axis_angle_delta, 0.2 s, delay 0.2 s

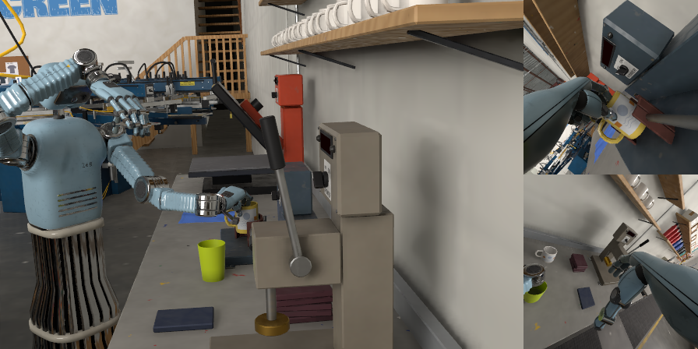R 539 -81 472, 0 0 -100, 100 0 0, 108, tips 16 23 126, 25 155 127, 7 155 127, -11 156 122, -28 156 103. L 542 342 144, -35 41 -84, 14 -87 -48, 0, tips 17 -85 124, 26 -101 127, 7 -101 126, -10 -65 58, -22 -63 51. Camera 1883 -1053 643, -65 73 -19, 75 66 -4

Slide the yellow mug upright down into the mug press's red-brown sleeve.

right position: 0.0 0.0 0.0
left position: -0.3 0.5 -3.0; rotation: 0.55 0.15 -0.82 0.1; thumb: 0.2 -0.9 -0.4; index: -0.1 0.7 -0.2; middle: -0.1 0.7 -0.3; ring: 0.0 0.0 0.0; little: 0.1 0.0 0.0
